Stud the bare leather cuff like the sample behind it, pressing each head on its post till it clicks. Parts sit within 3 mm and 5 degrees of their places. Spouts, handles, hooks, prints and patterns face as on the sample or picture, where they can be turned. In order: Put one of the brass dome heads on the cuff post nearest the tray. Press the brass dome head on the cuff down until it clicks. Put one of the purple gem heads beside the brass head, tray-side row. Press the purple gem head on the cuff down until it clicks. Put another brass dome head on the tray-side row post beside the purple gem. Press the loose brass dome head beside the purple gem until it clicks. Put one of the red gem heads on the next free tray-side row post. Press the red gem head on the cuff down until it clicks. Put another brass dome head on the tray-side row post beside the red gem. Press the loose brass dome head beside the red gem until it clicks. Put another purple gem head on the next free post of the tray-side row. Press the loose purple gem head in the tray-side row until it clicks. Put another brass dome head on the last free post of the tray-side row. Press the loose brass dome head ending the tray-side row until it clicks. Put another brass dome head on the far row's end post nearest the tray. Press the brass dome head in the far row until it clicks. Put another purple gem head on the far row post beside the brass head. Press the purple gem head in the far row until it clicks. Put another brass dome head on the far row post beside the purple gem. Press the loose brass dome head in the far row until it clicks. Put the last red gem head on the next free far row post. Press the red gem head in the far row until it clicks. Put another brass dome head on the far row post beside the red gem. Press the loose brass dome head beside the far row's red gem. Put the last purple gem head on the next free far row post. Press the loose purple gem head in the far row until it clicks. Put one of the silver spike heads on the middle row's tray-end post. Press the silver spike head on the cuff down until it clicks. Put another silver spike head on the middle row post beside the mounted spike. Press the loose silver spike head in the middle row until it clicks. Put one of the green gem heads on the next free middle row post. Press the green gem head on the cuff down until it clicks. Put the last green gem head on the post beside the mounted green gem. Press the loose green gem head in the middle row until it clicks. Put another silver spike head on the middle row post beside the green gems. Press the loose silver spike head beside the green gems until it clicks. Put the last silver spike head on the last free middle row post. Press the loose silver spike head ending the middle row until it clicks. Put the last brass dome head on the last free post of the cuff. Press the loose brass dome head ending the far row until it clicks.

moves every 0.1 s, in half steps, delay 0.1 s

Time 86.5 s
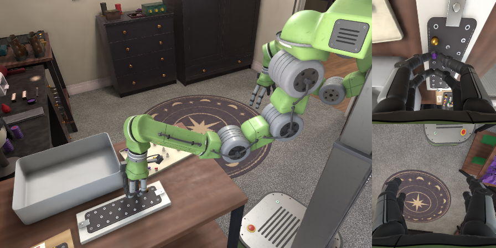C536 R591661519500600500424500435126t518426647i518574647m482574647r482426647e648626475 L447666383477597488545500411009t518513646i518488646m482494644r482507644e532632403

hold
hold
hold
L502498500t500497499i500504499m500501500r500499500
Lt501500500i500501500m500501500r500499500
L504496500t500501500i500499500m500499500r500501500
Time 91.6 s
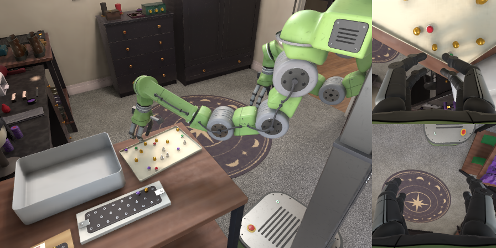C536 R591661519500600500424500435126t518426647i518574647m482574647r482426647e648626475 L443662457476597510461500408029t518523647i518477647m482477647r482523647e526628427

hold
hold
L502522498t500497500i500503500m500504500r500496500
L502544498t500491500i500509500m500506500r500494500
L502536498t500490500i500505500
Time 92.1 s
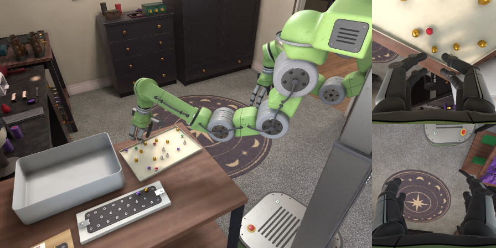C536 R591661519500600500424500435126t518426647i518574647m482574647r482426647e648626475 L443666456477597510461500408027t518521647i518479647m482479647r482521647e527629426

L500514500500500502500t500495500i500505500m500506500r500494500
L502502500m500502499r500498499
Lt500496499i500508498m500508498r500493498
Lt500494498i500510497m500509497r500491497
Li500509497m500508497
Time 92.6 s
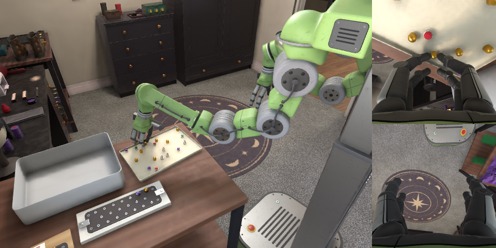C536 R591661519500600500424500435126t518426647i518574647m482574647r482426647e648626475 L443670456476597510461500408011t518513646i518487646m482487646r482513646e528632426

Lt500494498i500508497m500506498r500494498
hold
hold
Li500508497
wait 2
L502496500
L502488500
